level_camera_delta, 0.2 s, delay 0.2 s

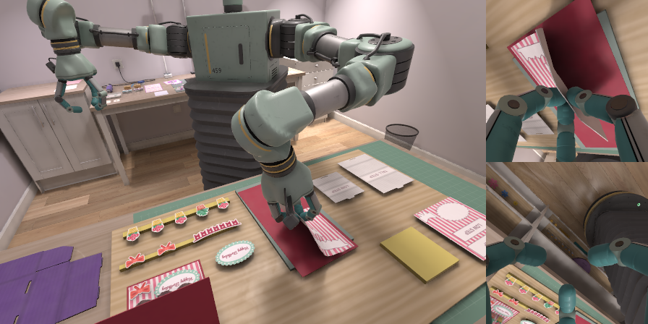R -453 211 671, 0 100 0, 78 0 63, 44, tips 0 -30 133, 26 15 132, -25 15 132. L 94 362 363, 31 94 16, -84 34 -42, 0, tips 0 8 146, 7 -5 145, -6 -5 145. Base. Camera 459, -3 53 85, 100 6 0

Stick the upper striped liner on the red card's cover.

R500500500500500500501t500500500i500500500m500500500 L484546492500500500499t500495497i497503498m503503498 B500500500
